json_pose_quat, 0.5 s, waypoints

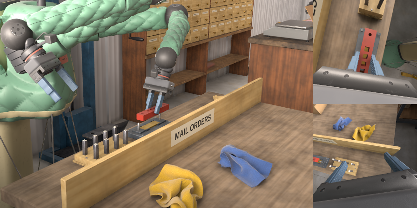R 343 -631 283, 66 -10 -74, -12 -99 3, 110. L 551 -205 89, -20 -36 -91, -87 49 0, 32. Base. Camera 710 -1786 653, -9 94 -32, 100 10 2
{"right": {"position": [0.343, -0.631, 0.283], "rotation": [0.036, 0.932, -0.049, 0.357], "gripper": 0.110}, "left": {"position": [0.551, -0.205, 0.089], "rotation": [0.184, 0.491, -0.845, 0.109], "gripper": 0.032}, "base": [0.000, 0.000, 0.000]}

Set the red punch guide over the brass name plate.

{"left": {"position": [0.539, -0.210, 0.085], "rotation": [0.185, 0.488, -0.846, 0.107], "gripper": 0.000}}
